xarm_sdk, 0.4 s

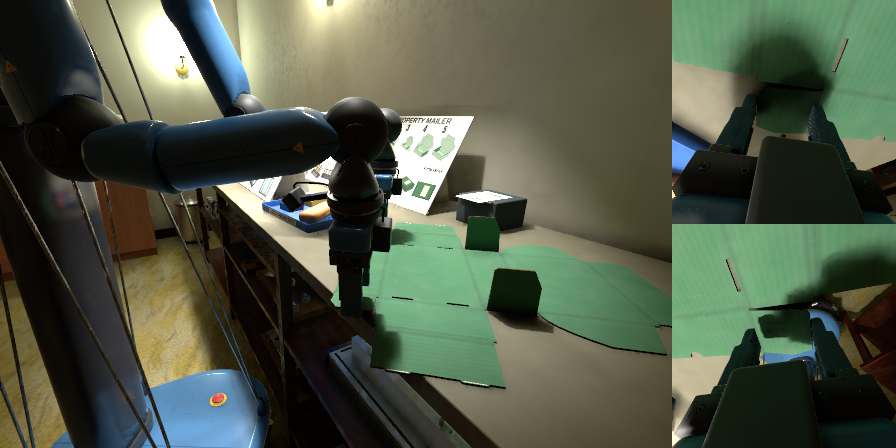R 472 -187 31, 3 14 -99, -19 -97 -14, 60. L 534 122 24, -2 -9 -100, -19 -98 9, 60. Base. Camera 457 -604 272, -3 95 -32, 100 3 0
right.set_servo_cartesian([472.0, -186.7, 31.2, -172.0, -0.1, -11.2])
right.set_gripper_position(543)
left.set_servo_cartesian([533.7, 122.0, 23.8, 174.9, 0.0, -11.1])
left.set_gripper_position(543)
base.move(0.0, 0.0, 0.0)

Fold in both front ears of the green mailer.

right.set_servo_cartesian([473.9, -176.8, 41.2, -170.9, 0.2, -11.3])
left.set_servo_cartesian([531.9, 114.2, 32.6, 173.5, 0.1, -11.0])
base.move(0.0, -0.1, 0.0)
